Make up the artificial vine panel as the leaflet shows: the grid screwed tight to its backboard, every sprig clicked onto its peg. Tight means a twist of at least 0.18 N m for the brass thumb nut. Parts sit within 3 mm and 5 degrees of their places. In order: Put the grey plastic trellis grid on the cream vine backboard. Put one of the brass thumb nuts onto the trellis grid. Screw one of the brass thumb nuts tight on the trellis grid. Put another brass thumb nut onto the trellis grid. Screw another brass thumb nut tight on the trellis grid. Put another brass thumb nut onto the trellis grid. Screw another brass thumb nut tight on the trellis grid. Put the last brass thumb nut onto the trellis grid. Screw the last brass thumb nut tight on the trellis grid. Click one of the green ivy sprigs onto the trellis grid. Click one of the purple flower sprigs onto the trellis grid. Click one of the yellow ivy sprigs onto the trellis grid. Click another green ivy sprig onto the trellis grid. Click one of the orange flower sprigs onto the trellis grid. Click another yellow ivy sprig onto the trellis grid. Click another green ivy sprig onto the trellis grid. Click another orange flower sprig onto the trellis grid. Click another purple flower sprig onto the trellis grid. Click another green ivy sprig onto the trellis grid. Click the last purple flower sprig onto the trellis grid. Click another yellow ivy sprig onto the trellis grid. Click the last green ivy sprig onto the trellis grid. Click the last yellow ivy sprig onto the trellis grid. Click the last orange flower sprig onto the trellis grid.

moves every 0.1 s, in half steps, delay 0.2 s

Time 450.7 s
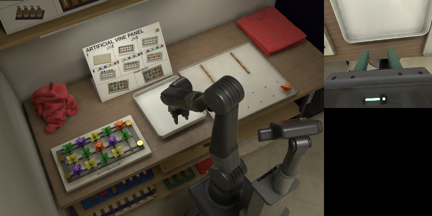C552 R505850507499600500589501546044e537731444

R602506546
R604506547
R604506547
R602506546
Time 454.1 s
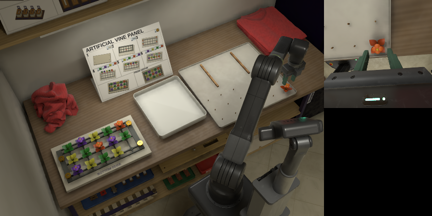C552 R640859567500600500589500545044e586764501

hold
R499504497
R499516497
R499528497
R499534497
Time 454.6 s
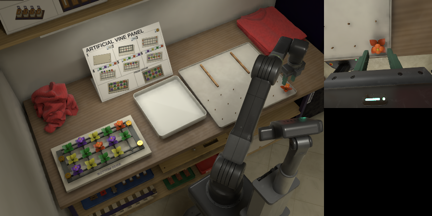C552 R640859567500600500589500545044e586764501

R499532497
R499526497
R499516497
R499506497
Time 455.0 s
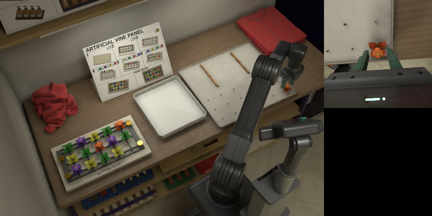C552 R640866567500600500589500545044e587766503

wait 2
R498498499500500500460
R498498499500500500460
R499498497500500500460
hold
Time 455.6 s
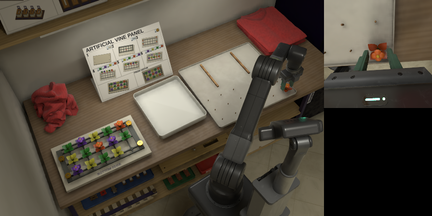C552 R640868567500600500589500545044e587767504

R499498497500500500466
hold
hold
hold
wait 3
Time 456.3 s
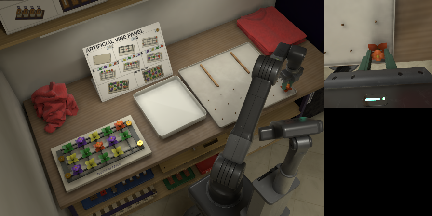C552 R640868567500600500589500545029e587767504

R498480499
R495460498
R481446489
R461446480
R433462469
R411482460
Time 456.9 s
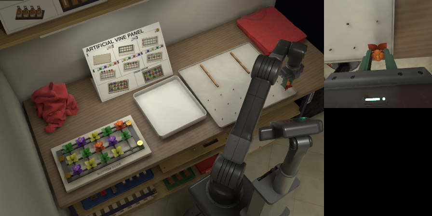C552 R638862566500600500589500545029e585763501

R400494455
R398496454
R398496454
R398496454
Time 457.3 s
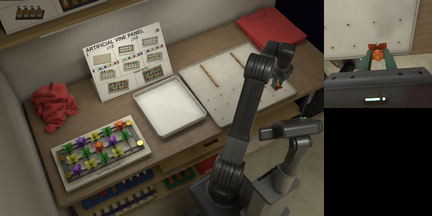C552 R621857559500600501589500545029e574752492

R400496455
R400496455
R400496455
R398496454
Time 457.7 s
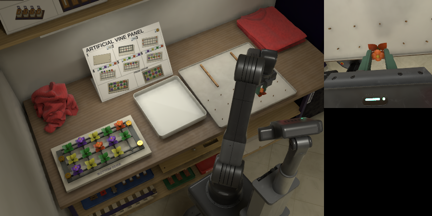C552 R600856549500600500589500545029e563744483

R398496454
R400496455
R400498455
R400498455
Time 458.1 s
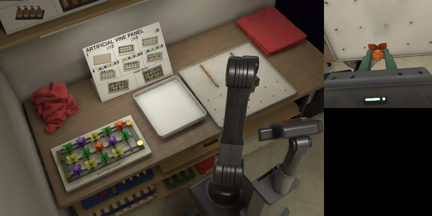C552 R578855540500600500589500545029e553738473

R399496452
R398496454
R400496455
R400496455
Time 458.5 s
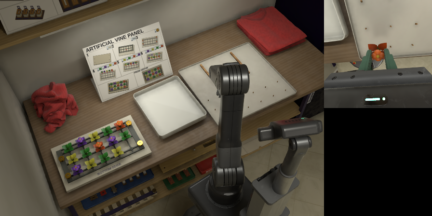C552 R557855530500600500589500545029e545734462

R400496455
R399498456
R399498456
R397498456
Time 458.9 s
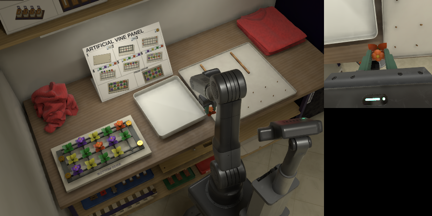C552 R535855521500600501589499545029e541732453

R397496456
R399496456
R399496456
R398498458
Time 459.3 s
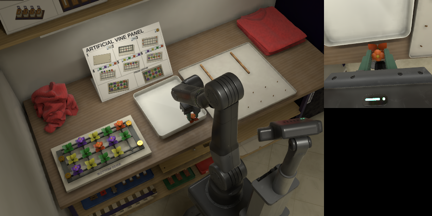C552 R513854511500600501589499545029e537732448

R398498458
R399496456
R397496456
R397498456
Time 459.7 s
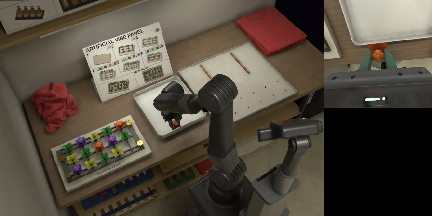C552 R492854502500600501589499545029e531732446

R396498457
R398496458
R399496456
R401498457
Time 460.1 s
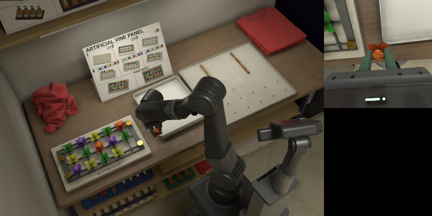C552 R470853492500600501589499545029e522734446

R408502461
R421506466
R452514480
R481520494
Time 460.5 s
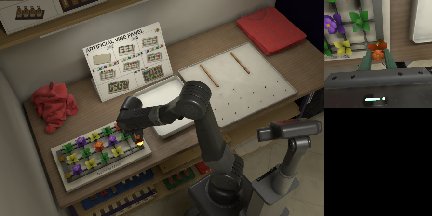C552 R449853483500600501589500545029e511737445

R498514499
R500504500
hold
hold
